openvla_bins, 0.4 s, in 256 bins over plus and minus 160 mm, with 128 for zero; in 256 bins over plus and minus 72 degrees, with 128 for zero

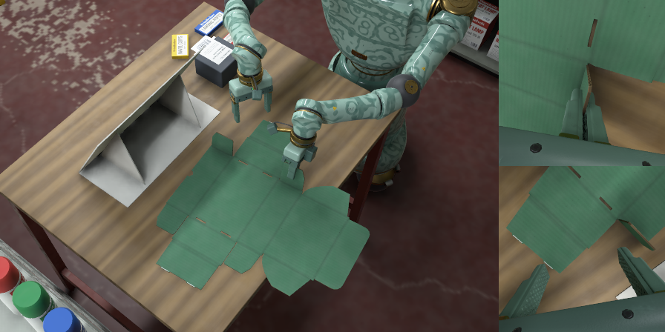R 8 -152 1696, 4 68 73, -90 34 -26, 85. L 121 21 1679, -15 73 67, 49 -53 69, 2. Base. Camera 1459, 1 -55 -84

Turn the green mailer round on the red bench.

129 128 128 126 141 148 16 173 135 122 129 143 151 1 128 128 128
